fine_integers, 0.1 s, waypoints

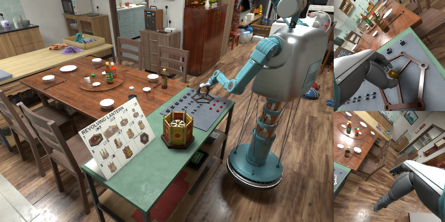R 460 -108 691, 0 0 -100, 100 0 0, 96, tips 15 -12 123, 21 106 124, 4 106 125. L 497 217 45, 0 0 -100, -81 -58 0, 37, tips 15 -22 124, 21 -74 125, 4 -74 125. Base. Camera -550 1433 927, 65 -51 -55, -62 -79 0
45980,-10839,69062,-22186,-22209,24,9600,1502,-1200,12308,2122,10562,12426,404,10631,12533,49666,21741,4523,-27901,14368,51,3742,1527,-2189,12401,2122,-7420,12500,407,-7441,12483,0,0,0

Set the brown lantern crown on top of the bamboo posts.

46008,-10877,68992,-22211,-22212,16,9600,1500,-1198,12309,2123,10560,12426,403,10630,12534,49673,21747,3596,-27910,14375,15,2886,1527,-2989,12301,2122,-6920,12500,407,-7141,12483,-43,51,3
